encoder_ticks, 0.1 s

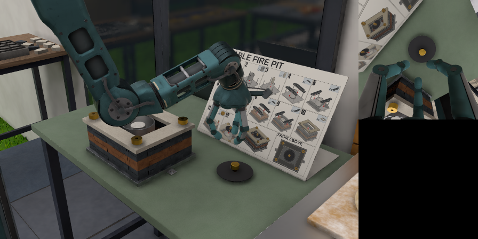R joints 3 14 97 24 -79 145, 510 20 119, 0 1 -100, -82 -57 0, 43, tips 0 -30 153, 26 15 153, -26 15 152. Torso joints 825. Base. Camera 15 -743 603, 37 82 -44, 91 -42 -2
2086,2206,3156,2322,1151,3692,43,0,-30,153,26,15,153,-26,15,152,825,0,0,2048

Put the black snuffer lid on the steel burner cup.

2108,2212,3072,2331,1218,3648,43,0,-30,153,25,15,152,-26,15,153,825,0,0,2048
